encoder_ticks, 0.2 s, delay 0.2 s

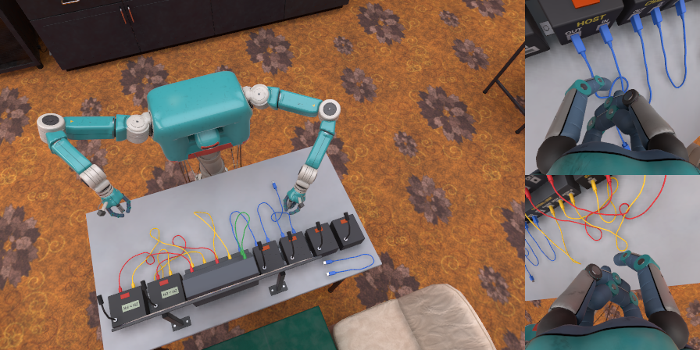R joints 87 118 -78 130 -72 63 6, 358 -412 291, 38 18 -91, -82 -38 -42, 0, tips 0 18 96, 11 0 123, 0 -16 67, -12 0 123. L joints 70 74 -84 106 -84 35 -24, 500 260 109, 32 -47 -82, 33 -76 56, 0, tips 0 -18 95, 11 0 123, 0 16 67, -11 0 123. Torso joints 501. Base. Camera 1049 -81 1659, -44 16 -88, 33 94 1
3039,3388,1163,3529,1233,2765,2122,0,0,18,96,11,0,123,0,-16,67,-12,0,123,2839,2893,1089,3252,1097,2445,1774,0,0,-18,95,11,0,123,0,16,67,-11,0,123,501,0,0,2048

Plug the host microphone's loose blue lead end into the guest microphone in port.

3037,3388,1160,3531,1230,2761,2123,0,0,23,85,11,0,123,0,-16,75,-12,0,122,2776,2840,1208,3122,1349,2701,1228,0,0,-23,85,11,0,123,0,16,75,-11,0,123,504,0,0,2048
